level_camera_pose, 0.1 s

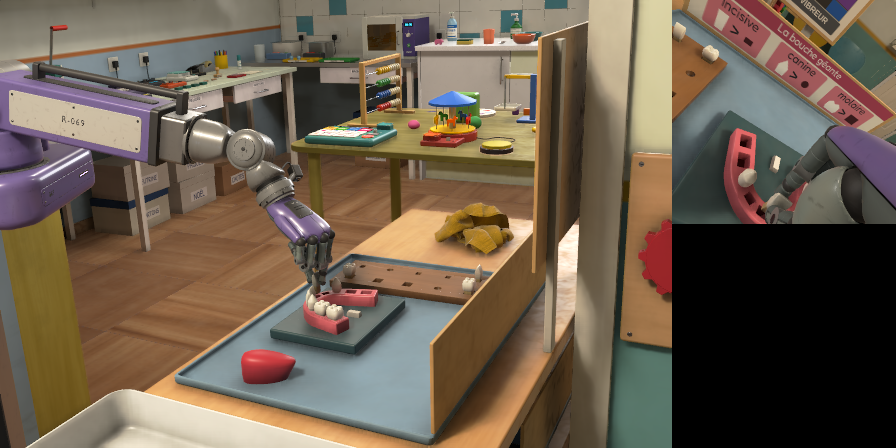R -57 460 1197, -1 100 0, 77 0 -64, 0, tips 15 40 122, 16 61 122, 7 33 71, -8 28 64, -17 31 56. Base. Camera 539, -1 30 95, 100 5 0
R486615549499600500577500436000t500500500i500500500m500500500r500500500l500500500 B500500500

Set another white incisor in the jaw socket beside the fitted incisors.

R486616549t502514494i502486496r500500498l501500501
